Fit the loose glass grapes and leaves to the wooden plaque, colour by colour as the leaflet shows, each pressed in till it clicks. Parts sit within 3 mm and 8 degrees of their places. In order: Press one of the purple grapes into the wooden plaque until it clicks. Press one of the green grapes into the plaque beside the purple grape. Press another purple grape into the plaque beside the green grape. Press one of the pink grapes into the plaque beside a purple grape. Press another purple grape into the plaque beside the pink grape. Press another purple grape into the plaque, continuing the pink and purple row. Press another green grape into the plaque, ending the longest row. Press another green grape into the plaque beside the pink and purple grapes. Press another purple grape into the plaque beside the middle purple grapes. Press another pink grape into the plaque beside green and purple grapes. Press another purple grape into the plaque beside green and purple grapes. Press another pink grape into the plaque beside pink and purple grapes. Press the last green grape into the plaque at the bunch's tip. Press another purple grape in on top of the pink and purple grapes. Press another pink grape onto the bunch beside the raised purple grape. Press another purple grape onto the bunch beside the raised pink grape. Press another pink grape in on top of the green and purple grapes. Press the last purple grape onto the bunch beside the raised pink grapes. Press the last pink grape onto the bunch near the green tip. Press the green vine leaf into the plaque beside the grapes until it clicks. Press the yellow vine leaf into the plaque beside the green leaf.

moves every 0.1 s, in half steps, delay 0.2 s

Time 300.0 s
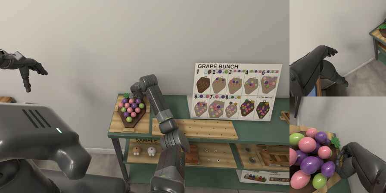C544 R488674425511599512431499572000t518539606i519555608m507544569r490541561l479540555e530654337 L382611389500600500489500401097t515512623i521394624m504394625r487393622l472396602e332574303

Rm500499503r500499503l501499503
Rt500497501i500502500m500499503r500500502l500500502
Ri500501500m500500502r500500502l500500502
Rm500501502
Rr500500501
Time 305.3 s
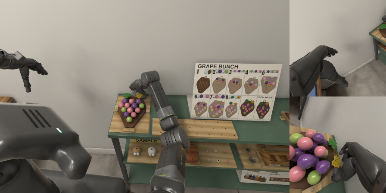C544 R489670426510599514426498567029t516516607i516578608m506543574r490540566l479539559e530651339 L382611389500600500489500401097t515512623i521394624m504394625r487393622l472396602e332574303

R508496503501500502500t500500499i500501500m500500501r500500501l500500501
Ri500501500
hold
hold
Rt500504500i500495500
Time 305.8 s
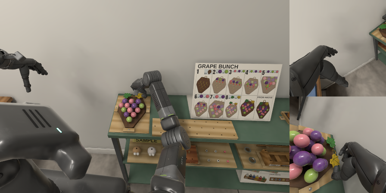C544 R490669427508599515426496567024t516520606i517574607m506544574r490540566l478539560e531651339 L382611389500600500489500401097t515512623i521394624m504394625r487393622l472396602e332574303

Rt501510500i501489500
Rt501511500i501489500
Rt501509500i500495500
Rt501505500i501496500
Rt500498499i501495498m500500499r500500499l501500499
Rt500494500i500498500m500500501l501500500
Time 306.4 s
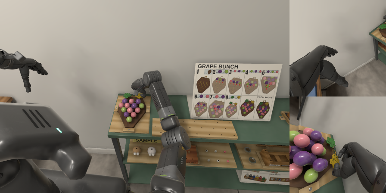C544 R491669427508599515426496567008t517530606i518563607m506543574r490540566l478539560e531651339 L382611389500600500489500401097t515512623i521394624m504394625r487393622l472396602e332574303

Rt500500501i500499501
Rm500500501
Rt500504500
Rt501504498i501495498m500500499l500500499
Rt501511494i502489494m500500497r500500497l500500498
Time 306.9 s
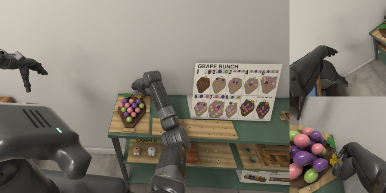C544 R491669427508599515426496567006t518531607i518561608m506543575r490540566l479539560e531651339 L382611389500600500489500401097t515512623i521394624m504394625r487393622l472396602e332574303

R502500499t500501500i500501500m500501500r500500501l499500500
R502506499i499505502m500500501r500500501l500500501
R500510497
R500510497
R502506499
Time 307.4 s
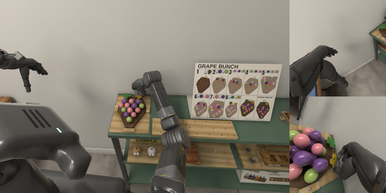C544 R490670428508599515426496567000t518536605i519558607m506544574r490540566l478539559e531651339 L382611389500600500489500401097t515512623i521394624m504394625r487393622l472396602e332574303

R502504499
hold
hold
R503508497
R503514497t500499501
R503522497i499501501
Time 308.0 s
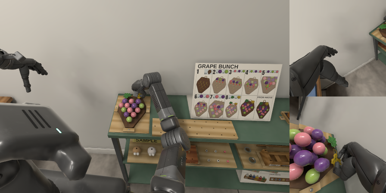C544 R490672428508599515426496567003t518534606i518560607m506543574r490540566l479539560e531652338 L382610389500600500489500401097t515512623i521394624m504394625r487393622l472396602e332574303

R503530497
R503530497i499501502
hold
Rt500498503
Ri499502503
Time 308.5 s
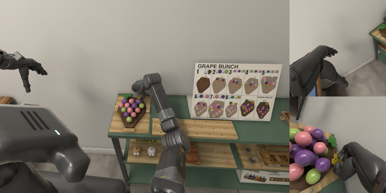C544 R490672428508598516426495567002t517534605i518560606m506543574r490540566l479539560e531653338 L382610389500600500489500401097t515512623i521394624m504394625r487393622l472396602e332574303

hold
R503516497t500492504i498507503
R503498497t501491505i498508504
R503476497t501488504i498511504
R504456499t500484501i497515502
R503428497t499484499i498514499
R502406496t498493498i499506497
